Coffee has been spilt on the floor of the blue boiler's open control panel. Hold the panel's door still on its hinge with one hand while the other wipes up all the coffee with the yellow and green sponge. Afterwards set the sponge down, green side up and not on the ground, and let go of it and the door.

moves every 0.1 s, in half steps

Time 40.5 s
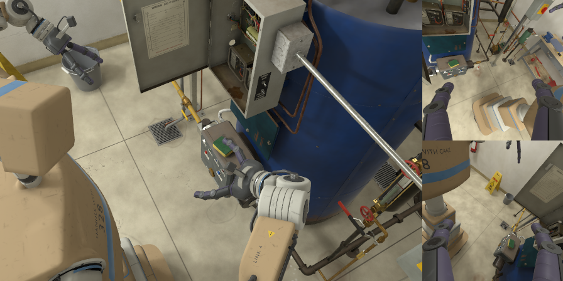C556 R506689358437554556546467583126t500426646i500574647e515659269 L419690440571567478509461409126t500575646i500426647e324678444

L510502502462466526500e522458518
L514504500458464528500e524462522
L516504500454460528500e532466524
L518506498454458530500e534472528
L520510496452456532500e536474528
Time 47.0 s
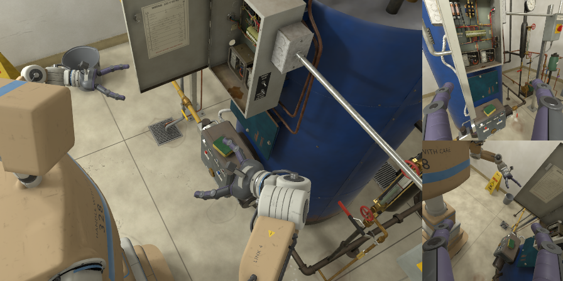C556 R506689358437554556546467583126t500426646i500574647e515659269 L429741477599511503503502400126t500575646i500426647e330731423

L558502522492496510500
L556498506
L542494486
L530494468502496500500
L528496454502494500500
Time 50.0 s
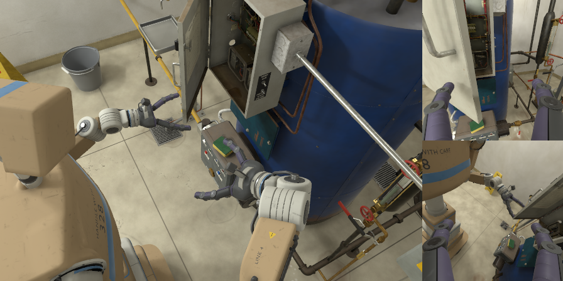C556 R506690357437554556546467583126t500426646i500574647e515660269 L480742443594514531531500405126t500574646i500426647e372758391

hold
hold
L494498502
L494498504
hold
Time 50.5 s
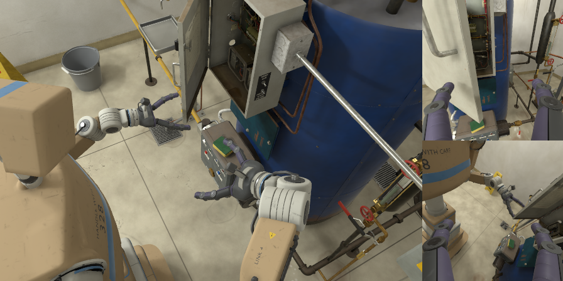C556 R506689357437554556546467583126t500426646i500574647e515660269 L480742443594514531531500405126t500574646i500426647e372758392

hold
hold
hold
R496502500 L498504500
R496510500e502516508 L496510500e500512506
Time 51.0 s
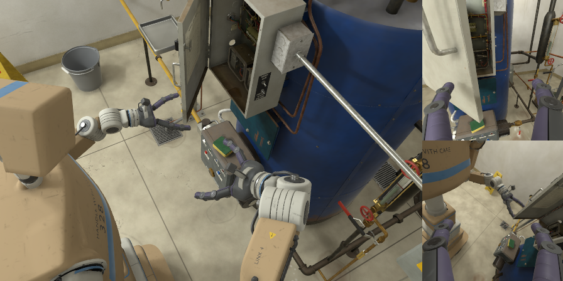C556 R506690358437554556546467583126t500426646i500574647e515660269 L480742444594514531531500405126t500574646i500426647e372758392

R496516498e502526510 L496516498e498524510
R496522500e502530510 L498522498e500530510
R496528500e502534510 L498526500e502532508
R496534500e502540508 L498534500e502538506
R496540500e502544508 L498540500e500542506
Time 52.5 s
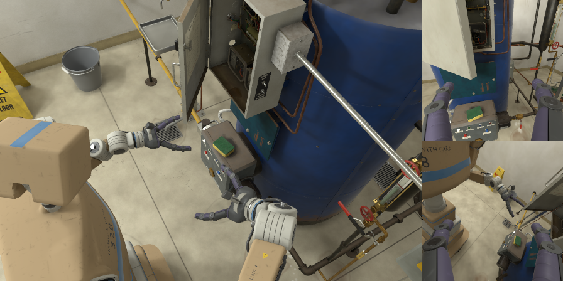C556 R506722358437554556546467583126t500426646i500574647e517694272 L480774443594514531531500405126t500574646i500426647e369788394

R496538498e500542506 L496538500e502542504
R496538498e502544506 L498538500e502542504
R496538500e502542506 L498538500e504540504
R496538500e502540506 L498538500e502540504
R496538500e502540506 L498536500e502540504
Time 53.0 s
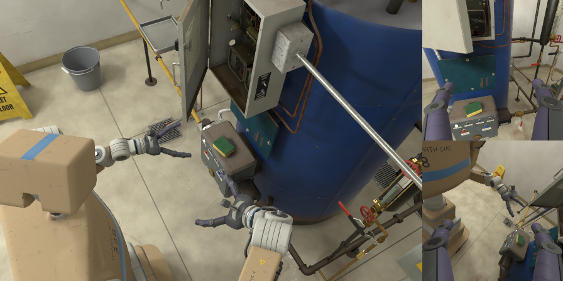C556 R506734358437554556546467583126t500426646i500574647e517706272 L480787444594514531531500405126t500574646i500426647e369799395

R496538500e502540506 L498536498e502540504
R496536498e502540506 L498536498e502540504
R496540498e502544506 L498540500e502542504
R498538500e502542506 L498538500e502542504
R498536500e502540506 L498536500e502542504
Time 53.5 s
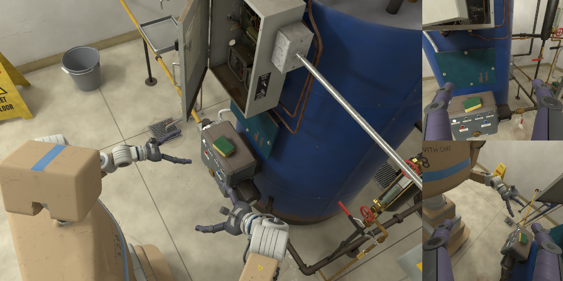C556 R506746358437554556546467583126t500426646i500574647e518719273 L480798443594514531531500405126t500574646i500426647e368810395

R496538500e502542504 L496538500e502540504
R496540498e502544504 L496540500e502542504
R496540498e502544504 L498540498e502542504
R496540500e504546506 L498540498e502542504
R496542500e504546506 L498542500e502542504
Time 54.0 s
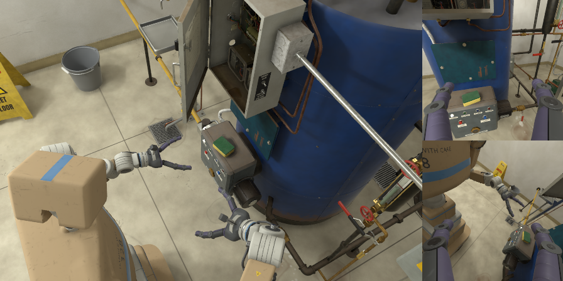C556 R506756358437554556546467583126t500426646i500574647e519731273 L480809443594514531531500405126t500574646i500426647e368822396

R498536500e502542506 L498536500e504542504
R498540498e504544504 L498538500e504542504
R496542498e504546504 L498540500e502542504
R496538500e504544506 L498538500e502540506
R496538500e504544506 L498538500e502540504
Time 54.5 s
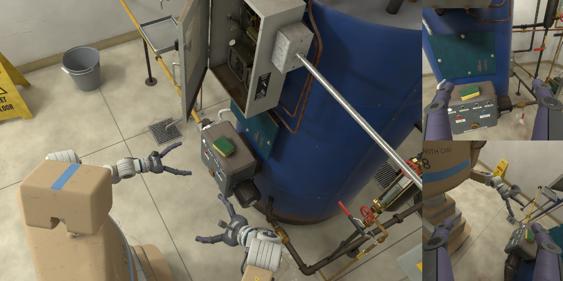C556 R506768358437554556546467583126t500426646i500574647e520744274 L480820444594514531531500405126t500574646i500426647e368833396

R496536500e504544504 L498538498e502540504
R496538498e504544504 L498538498e502540504
R498540498e504546506 L498538500e502542506
R498538500e504546506 L498538500e502542506
R496540500e504548506 L498540498e502542504
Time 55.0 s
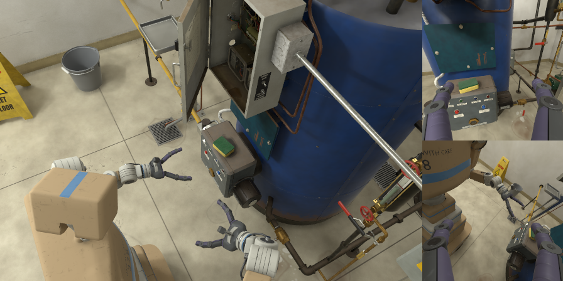C556 R506780358437554556546467583126t500426646i500574647e521757274 L480833444594514531531500405126t500574646i500426647e367845397

R496538498e504546504 L498538498e502542506
R496534498e504542504 L498534500e502542508
R496526500e502536506 L498526500e504542512
R496520500e502526506 L498520500e502532510
R496514498e502518504 L498514500e502518506
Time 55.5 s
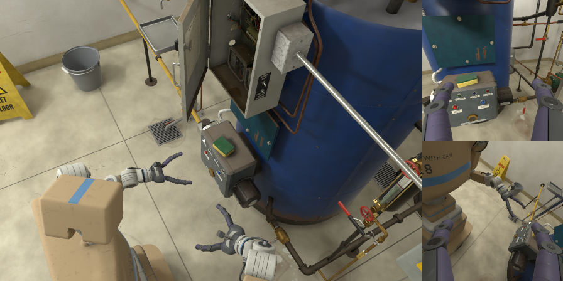C556 R506789358437554556546467583126t500426646i500574647e522768275 L480841444594514531531500405126t500574646i500426647e367856399

R496508498 L498508500e500508504
hold
hold
L516500518498492502500t500497500i500502500
L536502542496482504500t500494502i500509503
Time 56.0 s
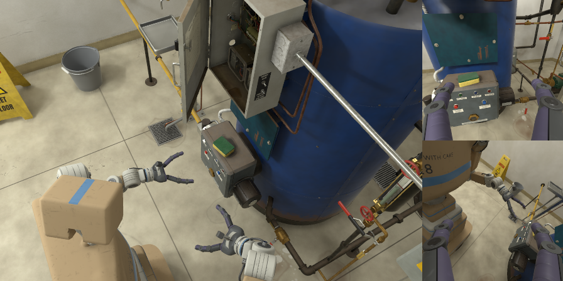C556 R506789357437554556546467583126t500426646i500574647e522770275 L481842445593514533533500406126t500574646i500427647e369857399

L552504564494474506500t500497500i500503500
L562504576492470508500t500494502i500510503
L566504576492468510500t500501499i500497499
L568504572492464510500t500496501i500506501e630482503
L566504566492464510500t500503499i500494498e612474537
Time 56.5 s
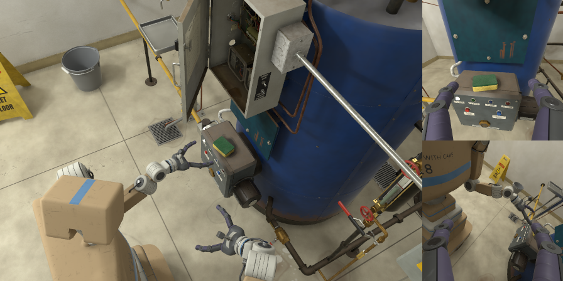C556 R506789357437554556546467583126t500426646i500574647e522770275 L498843465580523556558497418118t500568647i500433649e401857396

L564506562490464510500i500496498e606464557
L562504558490462510500e608452559
L560502556492462512500e612436543
L560500556492462512500e620416529
L556500550492464510500e614400521
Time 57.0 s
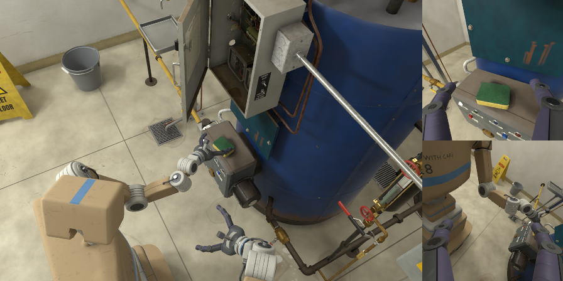C556 R506789357437554556546467583126t500426646i500574647e522770275 L518846483551536578584498445125t500571647i500429647e430842408

L548500542492468508500
L534498530494476506500
L518496516
L502496504498496502500
hold
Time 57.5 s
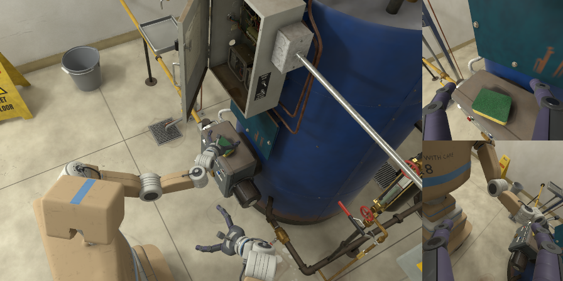C556 R506789357437554556546467583126t500426646i500574647e522770274 L524846488538541583591500458125t500571647i500429647e446824411

hold
R496500500 L496500502
R496508500e500508504 L496510502e502508504
R496526500e502526504 L496526500e502526504
R498540502e506542504 L496542500e502540502
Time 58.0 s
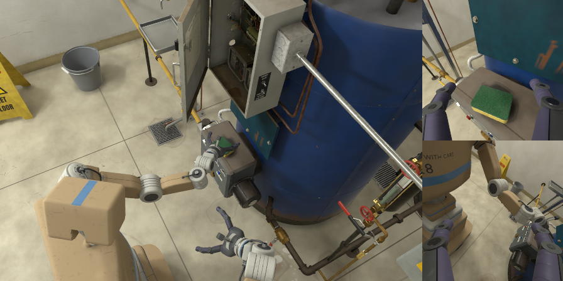C556 R506793357437554556546467583126t500426646i500574647e523773274 L524850488538541583591500458125t500571647i500429647e446827412

R498548502e506550504 L496548500e504544502
R496546500e506550502 L496544498e504544502
R494540498e506546502 L496538500e504544502
R494534500e506542504 L496534500e504542502
R496526500e504536506 L496524500e506540504
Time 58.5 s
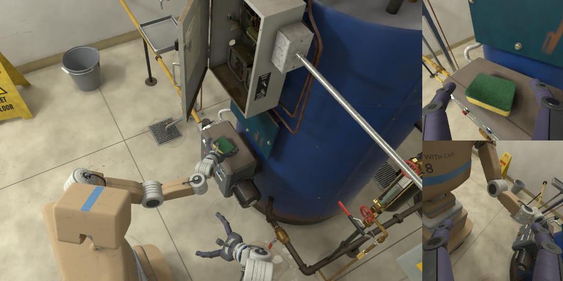C556 R506805358437554556546467583126t500426646i500574647e524786274 L524862488538541583591500458125t500571647i500429647e447840411

R496510500e502520506 Le506526504
hold
R494496500
hold
hold
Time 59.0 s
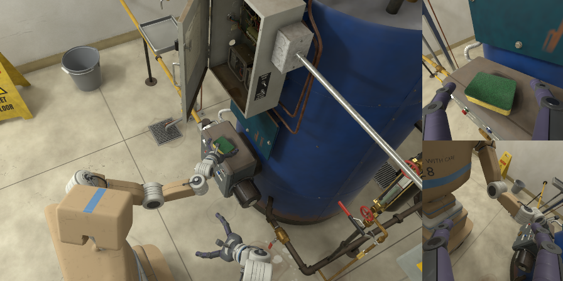C556 R506807357437554556546467583126t500426646i500574647e525789274 L524863488538541583591500458125t500571647i500429647e447844412

L502518516500500498500
L506536528
L504542522
L500538510
L496520502
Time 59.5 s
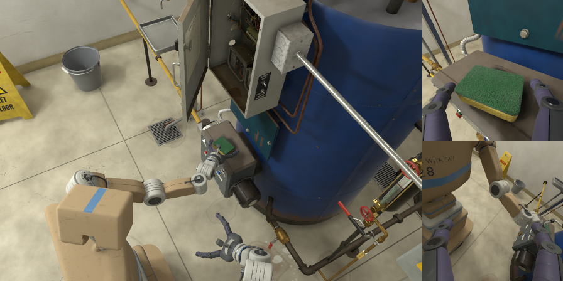C556 R506807358437554556546467583126t500426646i500574647e525789274 L526872493538541583591500458125t500571647i500429647e448842415

L494504500
L496498500
hold
hold
Lt500494500i500506500
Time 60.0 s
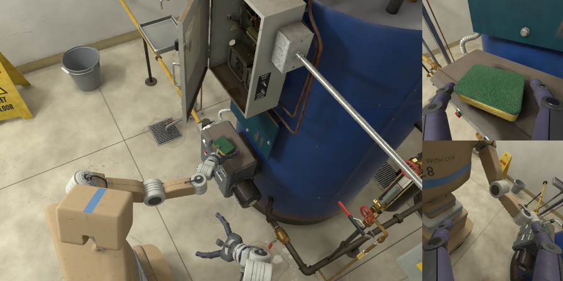C556 R506807357437554556546467583126t500426646i500574647e525789274 L526873493538541583591500458124t500571647i500430647e448842415

Lt500488500i500512500
Li500511500
Lt500492499i500511499
Lt500495499i500511499
Lt500495500i500511500
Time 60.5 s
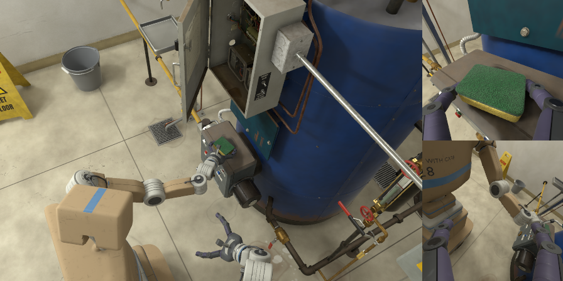C556 R506807357437554556546467583126t500426646i500574647e525789274 L526873493538541583591500458096t500558646i500445646e448842415

Lt500493500i500506500
Lt500491500i500506500
Lt500501500
Lt500500501i500508501
Lt500499501i500509501
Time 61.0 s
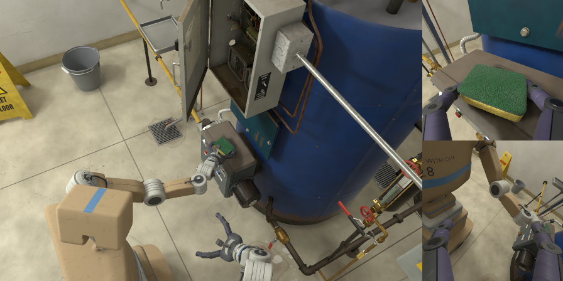C556 R506807357437554556546467583126t500426646i500574647e525789274 L526873493538541583591500458089t500557646i500451646e448842415

Lt500495500
L496494500i500507500
L496486500t500495500
L494472500i500507500
L494458498t500495501
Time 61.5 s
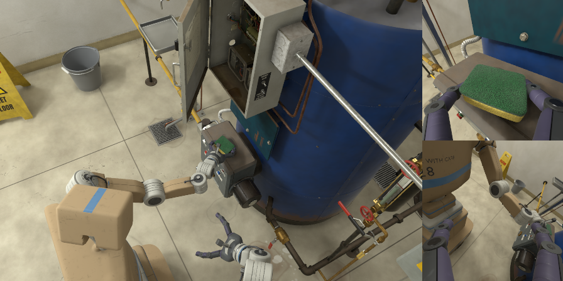C556 R506807357437554556546467583126t500426646i500574647e525789274 L526870493539541583591500458084t500555646i500454647e448842415

L496454498t500495500i500507500
L496466500t500495500
Lt500495500
hold
Lt500495500i500507499
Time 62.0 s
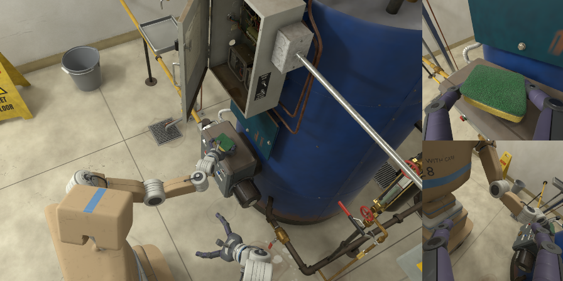C556 R506807357437554556546467583126t500426646i500574647e525789274 L526865493538541583591500458082t500553646i500455647e448842414

R494496502t500505500i500494500 L496496500
R488492522504506504500t500512500i500488500e502508500 L496486500i500507500
R480484546510512508500t500511500i500489500e508528506 L496474498
R472478564514518510500t500510499i500490499 L496464496i500505500
R468474578516524512500t500507500i500489500 L494460492500502500500t500497500i500504500
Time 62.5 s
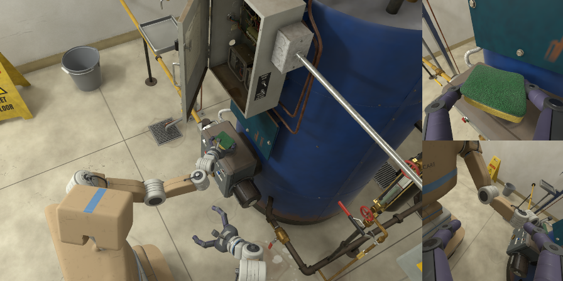C556 R502803369441546566556464575102t500440646i500559647e526794276 L526859493539541583591500458080t500552646i500456646e448841414

R464470584518526514500t500506500i500489500 L492462482500506500500
R464470586518526516500t500505500i500488500 L490466474502506500500
R464470588520526516500t500506500i500489500 L488468470502508500500i500504500
R466470586520526516500t500507500i500489500 L486470470500508500500t500497500e488516502
R464470588520526516500t500508500i500488500 L488470468500508498500i500503500e486514510
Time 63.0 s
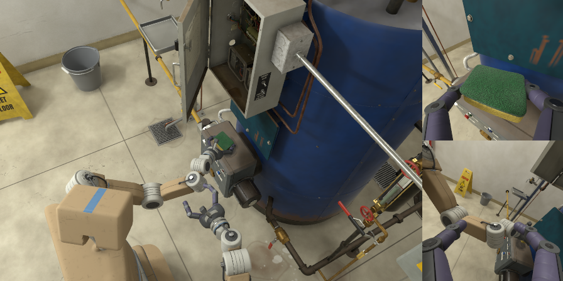C556 R494795393453526585576463553075t500450646i500542647e526806287 L523850485545540580587500451081t500553646i500455646e446845412

R464470590520526514500t500508500i500489500 L488472468500508500500e490512504
R464470588518526514500t500508500i500495500 L488470468502508500500
R464472586518526516500t500508500i500496500 L490472468502508500500i500505500
R466474590518526514500t500509500 L490470468500508500500t500495501i500507500
R468476590518524514500t500502500i500493499 L488470468500508500500
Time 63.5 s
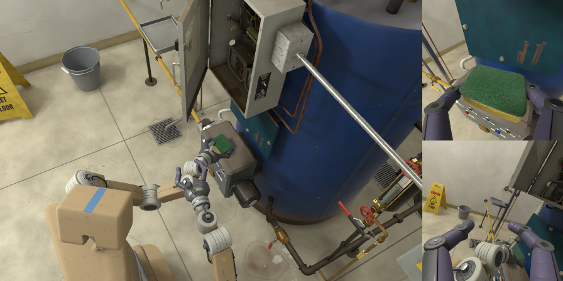C556 R486787418472506596590468528054t500463646i500533647e520813306 L521843476552539576583500444082t500553646i500454646e444848411

R472482592516522512500t500510498i500482496e458524572 L488470468500510500500i500508500
R478488592514522510500t500503499i500497499e454518570 L488472468500508500500t500495500
R482492578512518508500t500502500i500506501e456516558 L490476472500506500500
R488496558510514506500t500499501e462512546 L494480478500506500500i500506500
R492496532506508504500 L496486486t500497500i500505500
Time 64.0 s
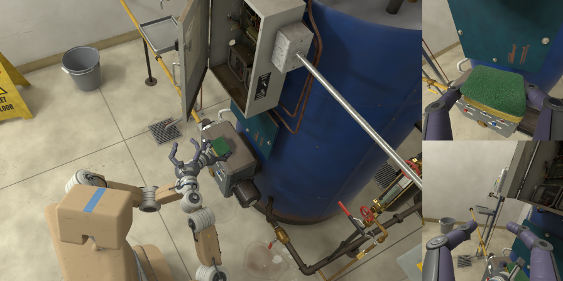C556 R482785439487494599596474511048t500466646i500532647e509817323 L519837469557539572578500438079t500552646i500455647e444848409

hold
Lt500498500i500504500
hold
hold
Li500504500
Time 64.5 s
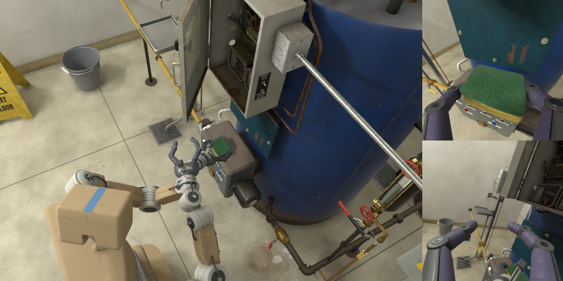C556 R482785440488493599596474510049t500467646i500533647e508818324 L519837469557539572579500438081t500553646i500455647e445848409

R498496498
R498494496 L500494498
hold
Li500505500
Lt500496500
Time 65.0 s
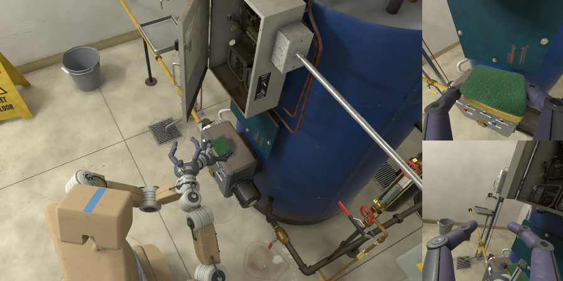C556 R482784439488493599596474510049t500467646i500533647e508817324 L519837469557539572579500438082t500553646i500455647e445847409

hold
R498496498 L498494498i500506500
R496490498e500492500 L498488498e498494504
R496480498e498482498 L496478498502500498500e496484502
R498472498e496474498 L496470498e496476500
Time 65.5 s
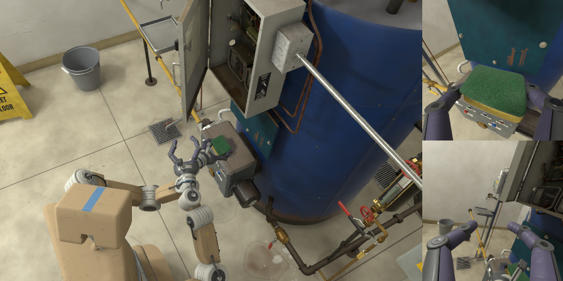C556 R481782439487493599596474510049t500467646i500533647e508815324 L519834469557538573579500438081t500553646i500455647e445846409

R498466496e496468496 L498466498e496466500
R498460496e496460496 L498460498e496458500
R498454498e496454496 L498452498e498452500
R498446498e496450498 L498444498e502448500
R498446498e496452500 L498446496e502448500
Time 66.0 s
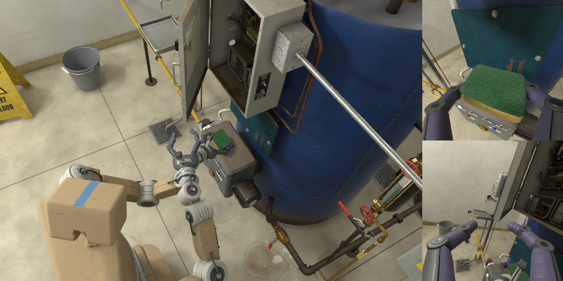C556 R481769439488493599596474510049t500467646i500533647e506803324 L519822469557538573579499438081t500553646i500455647e444834408

R498454498e496456498 L498454496e498454500
R500456498e496458496 L498454498e498456500
R500456498e496458498 L496454500e498456500
R498458498e496460496 L498458498e496458500
R498458496e498458496 L498458496e496456500
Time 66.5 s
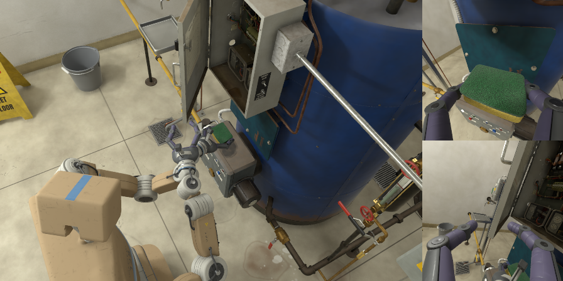C556 R481758439487493599596474510049t500467646i500533647e505791323 L519810469557538573579500438081t500553646i500455647e443822408

R500456496e498456496 L498454498e498454500
R498456498e496458498 L498454498e498456500
R498456498e496458500 L498456498e498456500
R498456498e498458498 L498456498e498456500
R498460498e498460498 L496460498e498458500
